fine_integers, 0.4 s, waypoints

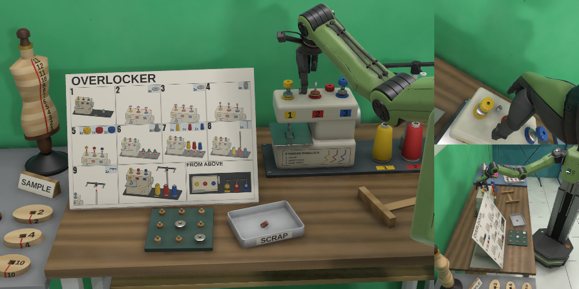R 634 -533 235, 0 0 -100, 56 -83 0, 59, tips 16 -5 124, 15 95 127, 6 43 74, -10 41 66. Base. Camera -72 757 856, 54 -69 -48, -80 -60 -3
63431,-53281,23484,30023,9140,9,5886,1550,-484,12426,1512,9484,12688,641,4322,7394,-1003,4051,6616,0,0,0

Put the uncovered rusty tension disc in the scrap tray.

61153,-53737,22946,30422,7688,15,3312,1563,1558,10655,1527,7875,10758,577,4309,7317,-1001,4051,6626,4,0,9
